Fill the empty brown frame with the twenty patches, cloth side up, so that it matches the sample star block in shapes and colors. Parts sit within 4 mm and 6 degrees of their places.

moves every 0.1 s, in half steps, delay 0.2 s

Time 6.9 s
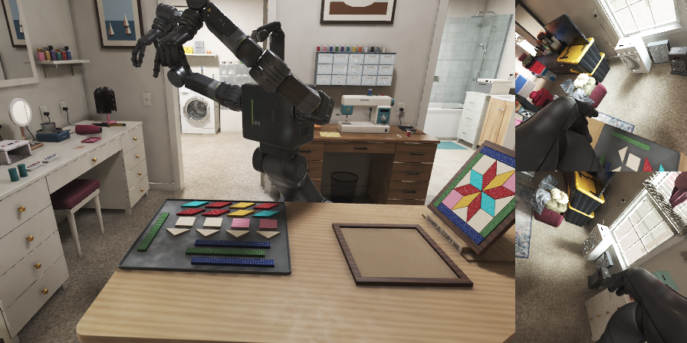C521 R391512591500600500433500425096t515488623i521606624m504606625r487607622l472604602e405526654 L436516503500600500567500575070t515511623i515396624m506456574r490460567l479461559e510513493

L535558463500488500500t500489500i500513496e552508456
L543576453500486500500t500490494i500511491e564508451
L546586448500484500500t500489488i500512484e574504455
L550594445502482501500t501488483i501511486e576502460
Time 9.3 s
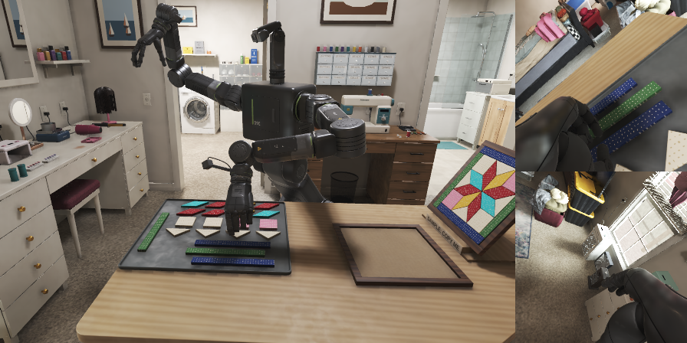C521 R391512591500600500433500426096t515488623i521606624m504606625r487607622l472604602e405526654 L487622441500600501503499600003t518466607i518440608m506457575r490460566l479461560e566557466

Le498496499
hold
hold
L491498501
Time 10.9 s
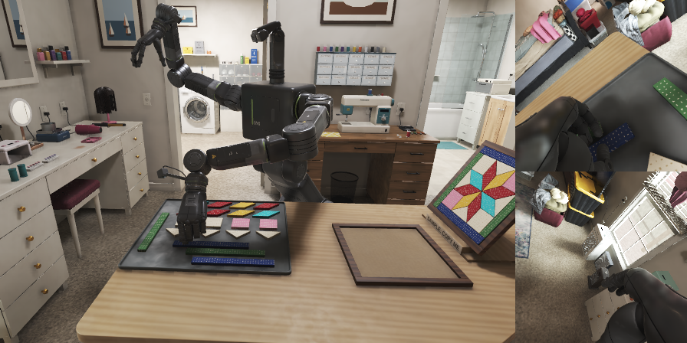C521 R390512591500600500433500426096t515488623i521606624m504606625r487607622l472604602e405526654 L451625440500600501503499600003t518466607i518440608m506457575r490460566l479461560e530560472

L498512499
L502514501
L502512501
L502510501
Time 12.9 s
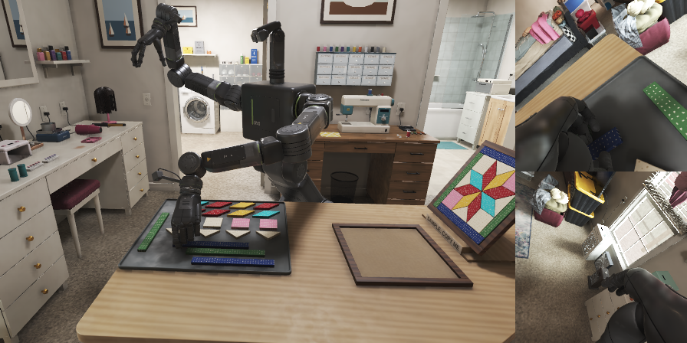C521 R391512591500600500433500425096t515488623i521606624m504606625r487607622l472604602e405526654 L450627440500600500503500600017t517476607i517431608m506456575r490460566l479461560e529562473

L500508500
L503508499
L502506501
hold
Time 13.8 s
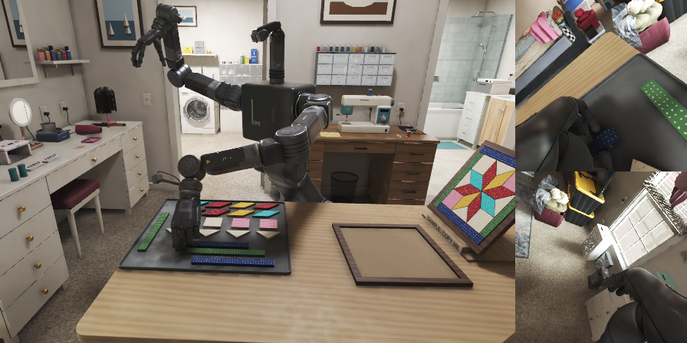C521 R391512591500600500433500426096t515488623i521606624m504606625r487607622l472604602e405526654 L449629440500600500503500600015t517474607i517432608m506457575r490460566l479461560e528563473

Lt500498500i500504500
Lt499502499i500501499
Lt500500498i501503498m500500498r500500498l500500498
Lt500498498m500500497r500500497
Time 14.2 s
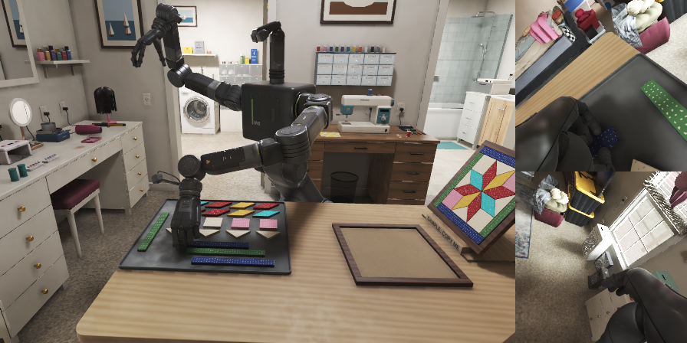C521 R391512591500600500433500426096t515488623i521606624m504606625r487607622l472604602e405526654 L449629440500600500503500600011t517472606i518437608m506457574r490460566l479461560e528563473

Li500504499m500500497r500500497l501500497
L503498505i500504499m500500497r500500497
L503498509m500500497r500500497l501499497
L504500514t500498499m500500497r500500497
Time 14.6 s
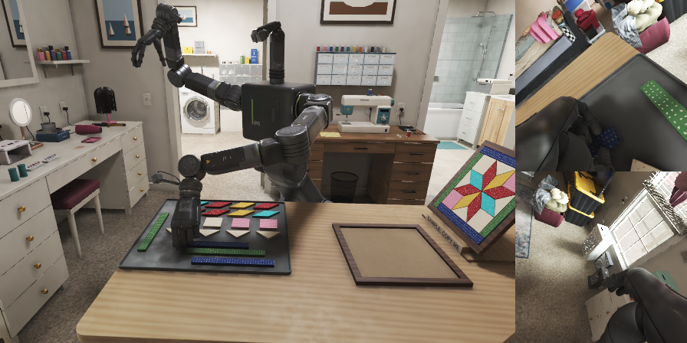C521 R391512591500600500433500426096t515488623i521606624m504606625r487607622l472604602e405526654 L449629441500600500503500600009t517471606i518437608m506456570r490460562l479461557e528563473

L504500514i501503499l500500499
Lt500499500i500501500m500500501r500500501l500501501
Lt500501500i500499500m500500502
Lt500502501
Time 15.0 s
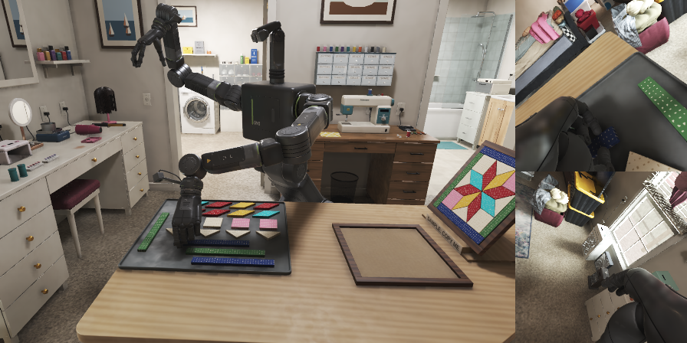C521 R391512591500600500433500425096t515488623i521606624m504606625r487607622l472604602e405526654 L450629443500600500503500600009t518471606i518436608m506457568r490460561l479460555e528563473

Lt500504501i500498500
L502498501t500504500i500498500
Li499496500
Li499496500m500500502r500500502l500500502
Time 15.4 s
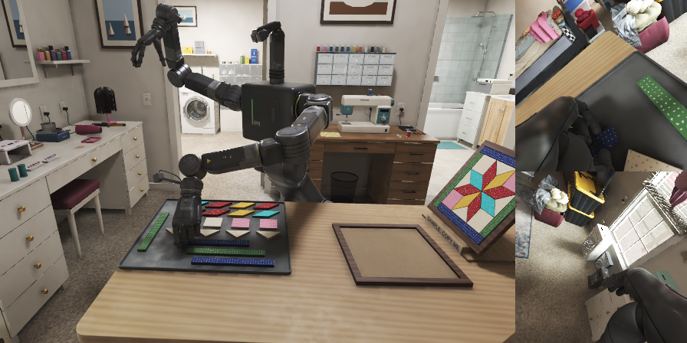C521 R391512591500600500433500426096t515488623i521606624m504606625r487607622l472604602e405526654 L450629443500600501503499600014t517474607i518434608m506456570r490460562l479461556e528563473

Lm500500503
Lm500500503r500500502
L502496501r500500502l500500502
L502486501m500500501r500500502
L504474499e504480495
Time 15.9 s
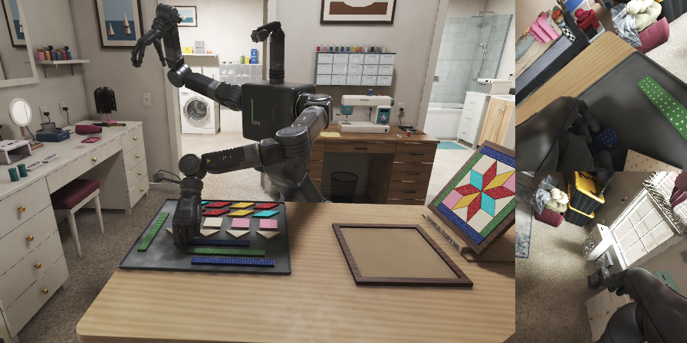C521 R391512591500600500433500426096t515488623i521606624m504606625r487607622l472604602e405526654 L449629443500600500503500600017t518475606i517430608m506457573r490460564l478461558e528563473

L513460498
L528452499
L551452500
L570462498
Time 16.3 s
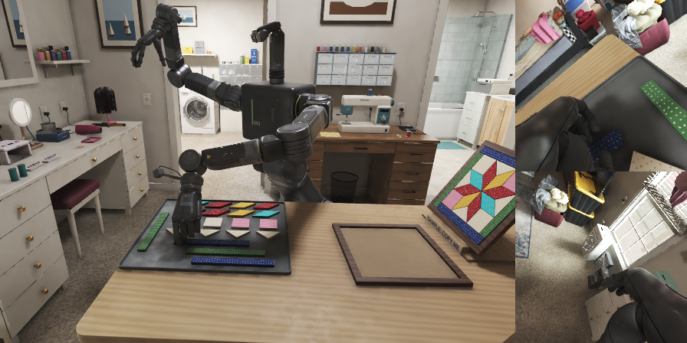C521 R391512591500600500433500426096t515488623i521606624m504606625r487607622l472604602e405526654 L452622443500600500503500600017t518475606i517430608m506457574r490460566l478461559e531559471

L583486498
L580514499
L561532499
L538532500e528506497
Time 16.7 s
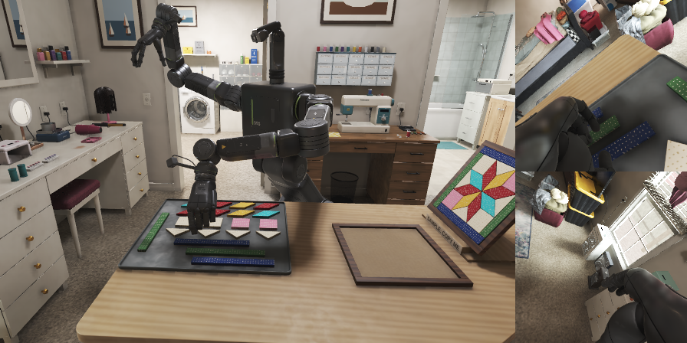C521 R391512591500600500433500425096t515488623i521606624m504606625r487607622l472604602e405526654 L465618442499600500503500600017t518475606i517430608m506457574r490460566l478461559e546557467

L517520499
hold
L503500499
hold
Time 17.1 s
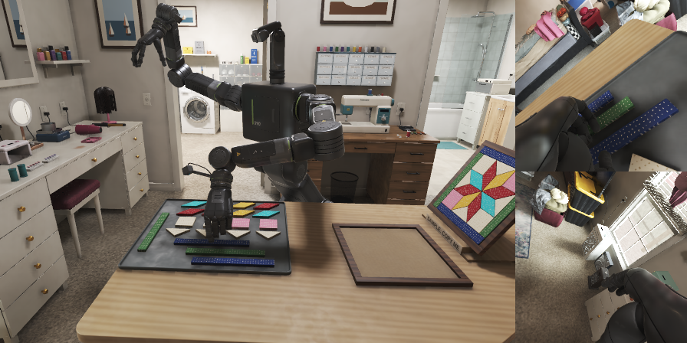C521 R391512591500600500433500426096t515488623i521606624m504606625r487607622l472604602e405526654 L471624442499600500503500600017t518475606i517430608m506457574r490460566l478461559e550558466

hold
hold
L504496501
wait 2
L503498499
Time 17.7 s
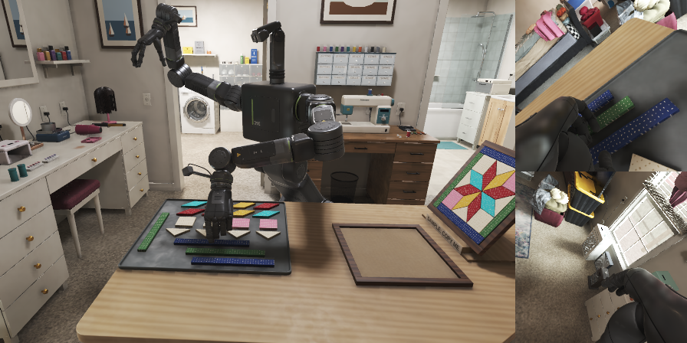C521 R391512591500600500433500426096t515488623i521606624m504606625r487607622l472604602e405526654 L472624442500600500503500600017t518475606i517430608m506457574r490460566l478461559e551558466

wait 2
L496508501
L489518501
L491524501
L498520499498500499500
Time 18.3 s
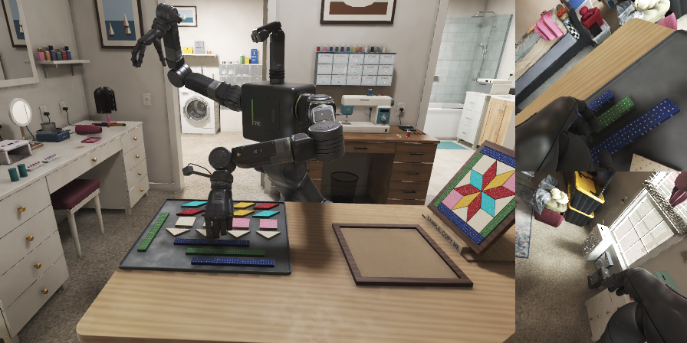C521 R391512591500600500433500426096t515488623i521606624m504606625r487607622l472604602e405526654 L471625442500600500503500600017t518475606i517430608m506457574r490460566l478461559e549559467

L502514501
L502510501
hold
hold
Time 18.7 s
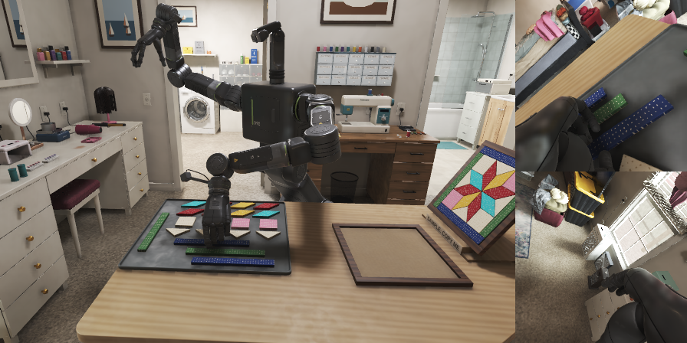C521 R391512591500600500433500426096t515488623i521606624m504606625r487607622l472604602e405526654 L470629442500600500503500600017t518475606i517430608m506457574r490460566l478461559e548561467

Lt500497500i500503500
Lt500495500i501505500
hold
Li501505500
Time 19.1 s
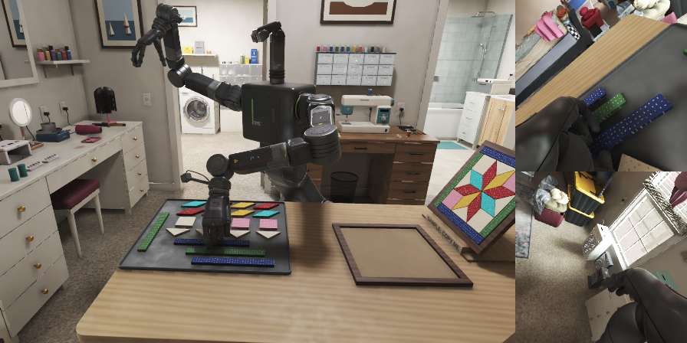C521 R391512591500600500433500425096t515488623i521606624m504606625r487607622l472604602e405526654 L470629442500600499503501600013t518473606i517433607m506457574r490460566l478461559e548561467

Li500505500
Lt500498500
Lt500502500i500501500
Lt500499499i500502499m500500498r500500499l501500499
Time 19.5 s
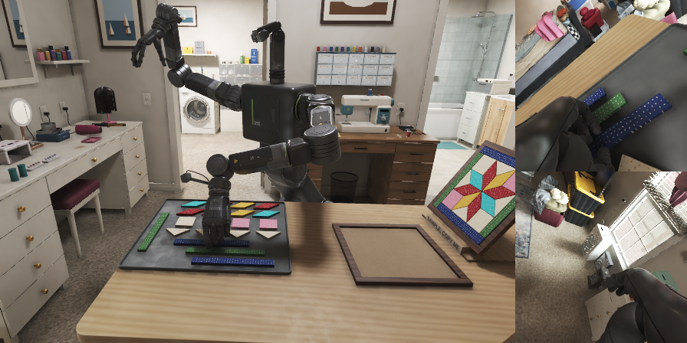C521 R391512591500600500433500426096t515488623i521606624m504606625r487607622l472604602e405526654 L470629442500600499503501600009t517471606i518436608m506457574r490460566l478461559e548561467

Li501503498m500500497r500500497l501500497
L504498501t500496499i501504499m500500497
L504490501m500500497r500500497l501500497
L502476501i500505499m500500497r500500497l500500498
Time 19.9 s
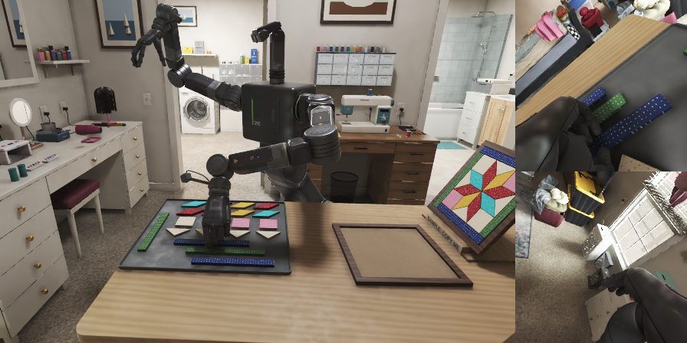C521 R391512591500600500433500426096t515488623i521606624m504606625r487607622l472604602e405526654 L470629442500600499503501600009t518471606i518437607m506457571r490460564l479461558e548561467

L503460499t500496498m500500497l500500498
L513450498i501505498m500500497r500500497l500499498
L530446499
L555454499m500499498r500499498l500499498e552472494
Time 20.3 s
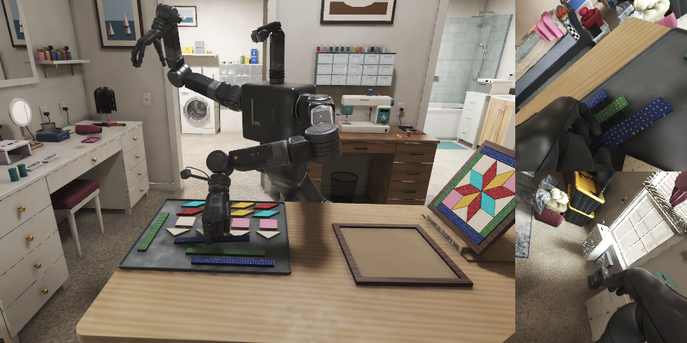C521 R391512591500600500433500426096t515488623i521606624m504606625r487607622l472604602e405526654 L471622442500600500503500600009t517471607i518437608m506456567r490460560l479461554e550558467

L579458496e577472496
L600470497e599480501
L613482501502498501500m500500499r499499499l500499499e611488509
L619492503e612490518
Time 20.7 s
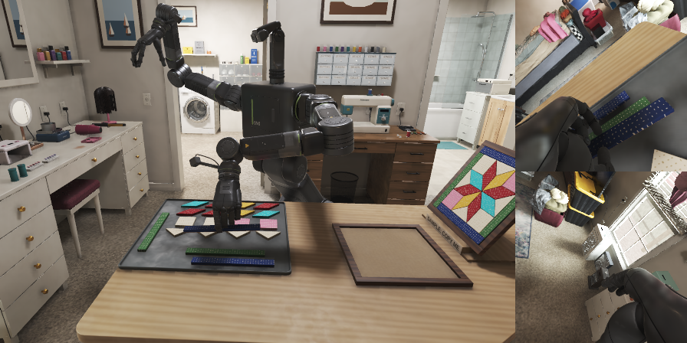C521 R391512591500600500433500425096t515488623i521606624m504606625r487607622l472604602e405526654 L485614441500600499503501600009t517470607i518437608m506456565r491459558l479460553e565553466

L616496504
L616498506
L615498510500500500500
L614498512
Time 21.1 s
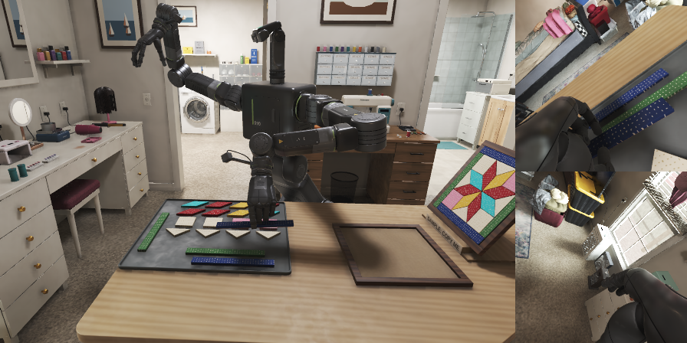C521 R391512591500600500433500425096t515488623i521606624m504606625r487607622l472604602e405526654 L509613442499600500502500600009t517470607i518437608m506456565r490458557l478459552e589552471

L615500514
L612500518502500501500
L611500519502498501500
L611500521
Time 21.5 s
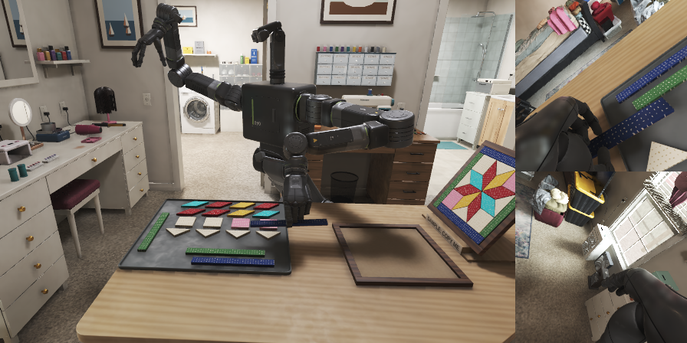C521 R391511591500600500433500425096t515488623i521606624m504606625r487607622l472604602e405526654 L530613445499600500502500600009t517470607i518437608m506456565r490458557l478459552e611551484

L608500523
L608500525e580494608
L606498524e568494613
L601498526501498503500
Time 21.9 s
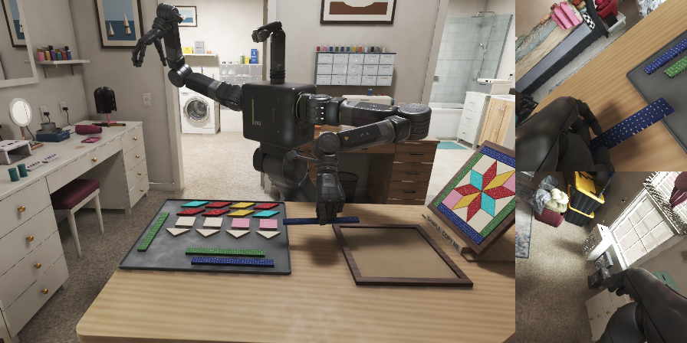C521 R391511591500600500433500425096t515488623i521606624m504606625r487607622l472604602e405526654 L556613450499600500501500600009t517470607i518437608m506456565r490458557l478459552e629549504

L602500529
L600504530
L598510530
L587518528e517482596
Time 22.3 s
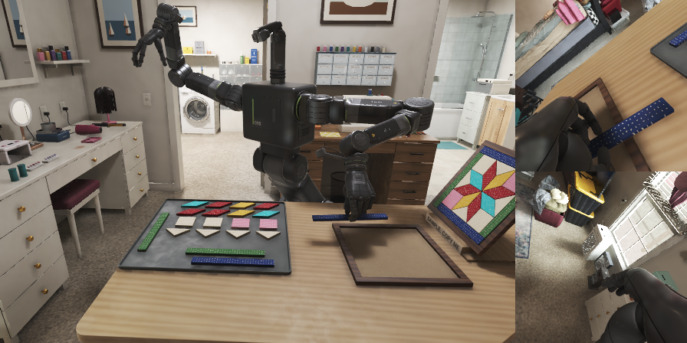C521 R392511591500600500433500425096t515488623i521606624m504606625r487607622l472604602e405526654 L574613456497600500500500600009t517470607i518437608m506456565r490458557l478459552e639546528

L572524525e507494574
L551532517e503502547
L532534511e502502526
L513524504e501502509
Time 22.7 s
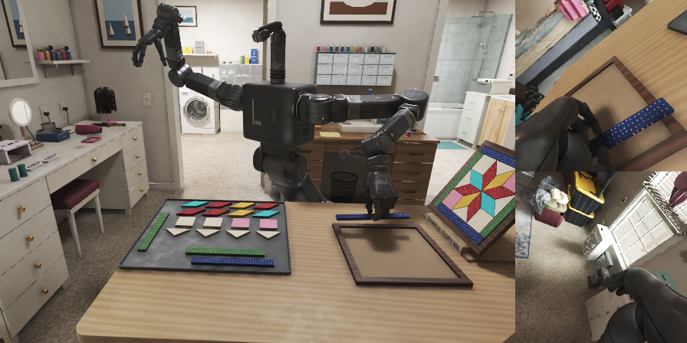C521 R391511591500600500433500426096t515488623i521606624m504606625r487607622l472604602e404526654 L593618462497600500500500600009t517470607i518437608m506456565r490458557l478459552e641544543

Le501498503
hold
hold
hold
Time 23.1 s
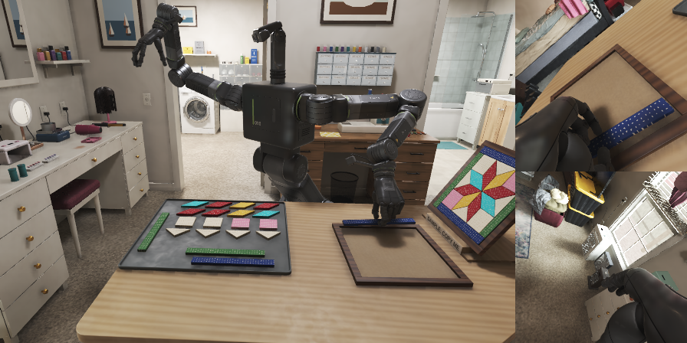C521 R391511591500600500433500425096t515488623i521606624m504606625r487607622l472604602e405526654 L595621462497600500500500600009t517470607i518437608m506456565r490458557l478459552e641544544

hold
hold
L495500496
hold
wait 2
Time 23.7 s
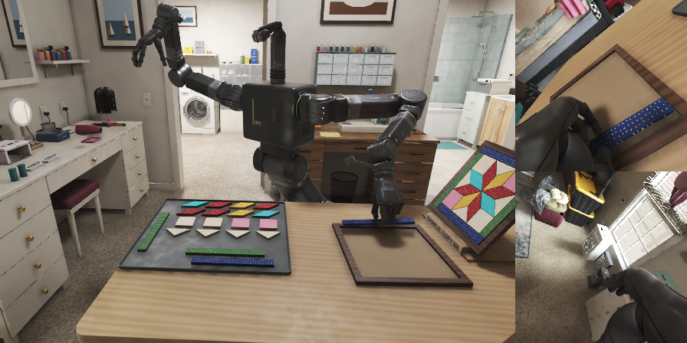C521 R391511591500600500433500426096t515488623i521606624m504606625r487607622l472604602e405526654 L594621462497600500500500600009t517470607i518437608m506456565r490458557l478459552e641544544

L501508498498498506500
L501516496498498512500
L501520496
L499520497499500504500
L496516499
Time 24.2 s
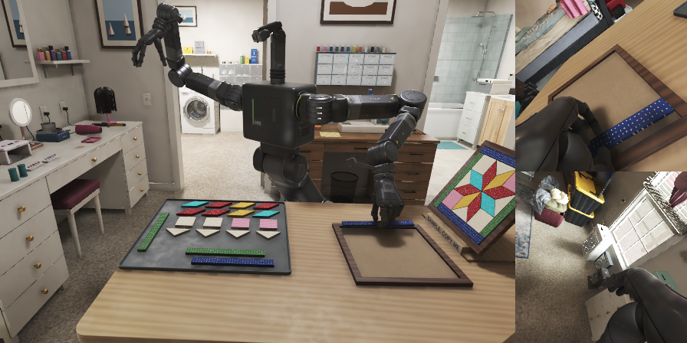C521 R391511591500600500433500425096t515488623i521606624m504606625r487607622l472604602e405526654 L594624462492600500499500600009t517470607i518437608m506456565r490458557l478459552e641545544

L497514501
L497508503t501497498r500499500
L494504504
L492500506
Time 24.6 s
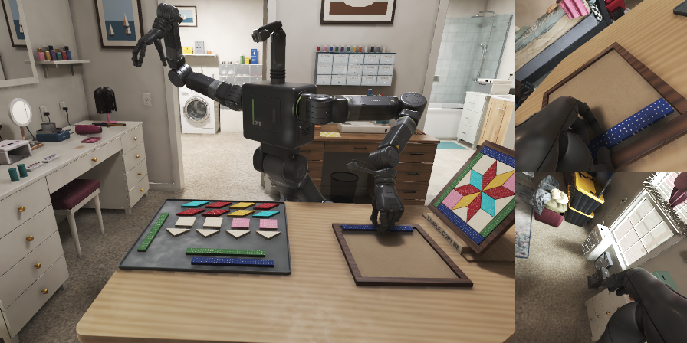C521 R391511591500600500433500426096t515488623i521606624m504606625r487607622l472604602e405526654 L594627462492600499499501600009t517470607i518437608m506456565r490458557l478459552e641548544

L492500506t500497499i500504498
Lt500499500i500501500
Lt500501500i500499500
Lt500502500
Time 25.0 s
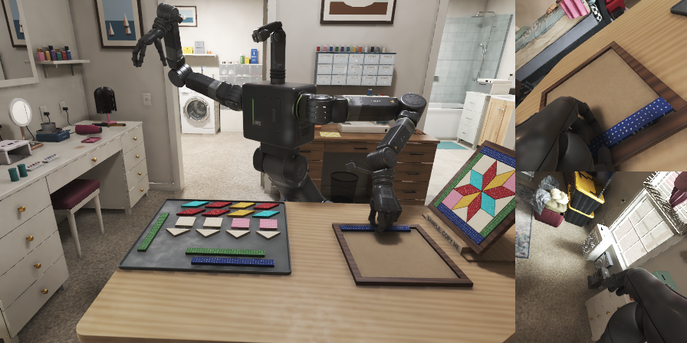C521 R391511591500600500433500426096t515488623i521606624m504606625r487607622l472604602e405526654 L593628463492600499499501600009t518470607i518437608m506456565r490458558l478459552e641548545

Lt500503500i500497500
Lt500502500m500501504r500500502l500501502
Lm500500506r500500504l500500503
Li499499499m500500506r500502506l500501503
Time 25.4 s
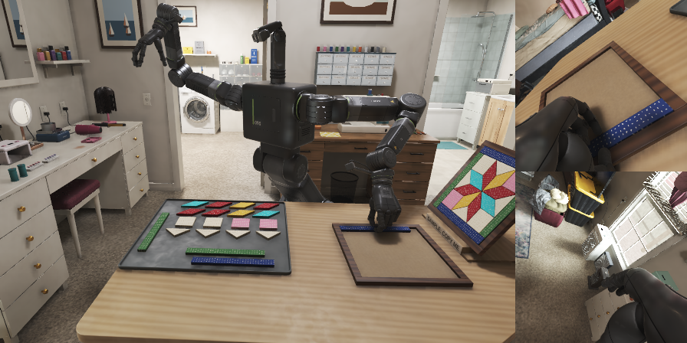C521 R391511591500600500433500425096t515488623i521606624m504606625r487607622l472604602e405526654 L593628463492600499499501600013t518473607i518434609m506456566r490458558l478459552e641548545

Lt499499500m500500505
Lm500500504r500500502l501502503
Lr500500502l501502503
Lr500500502l501501503
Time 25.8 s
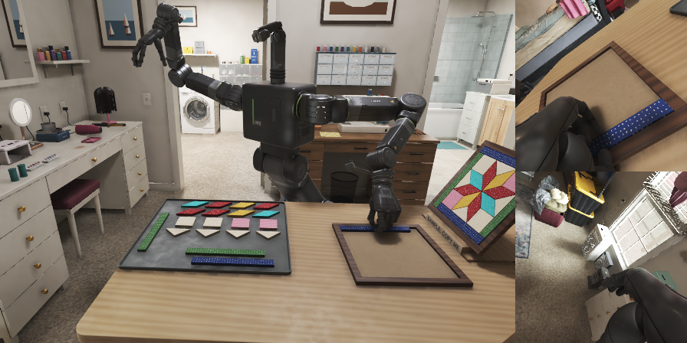C521 R391511591500600500433500426096t515488623i521606624m504606625r487607622l472604602e405526654 L593628463492600499499501600013t517473607i517433608m506456572r490460563l478460555e641548545

hold
hold
L498490499l500499501
L496480499t500502500i500499500
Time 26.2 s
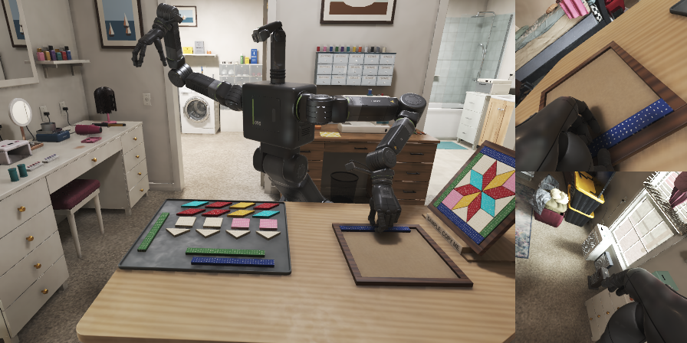C521 R391511591500600500433500426096t515488623i521606624m504606625r487607622l472604602e405526654 L593628463492600499499501600013t517472607i517433608m506456574r490459566l479461559e641548545

L489468494l500500501
L478460489i500499500
L459458478
L437462467501500498500e497510444
